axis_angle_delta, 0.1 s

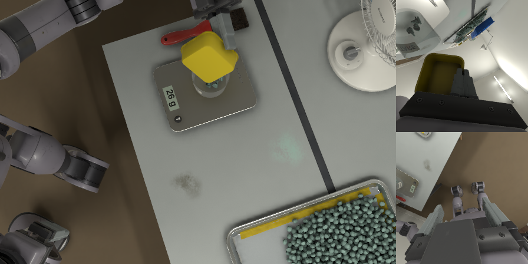R 339 43 1127, 0 0 -100, 0 -100 0, 94. L 416 544 925, 66 -74 -13, 59 39 71, 3. Camera 513 221 1790, -8 15 -99, 90 44 -1

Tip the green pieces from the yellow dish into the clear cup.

right position: 0.0 0.0 0.0
left position: 0.5 -1.8 1.4; rotation: 0.79 -0.46 -0.41 9.7; gripper: 0.0
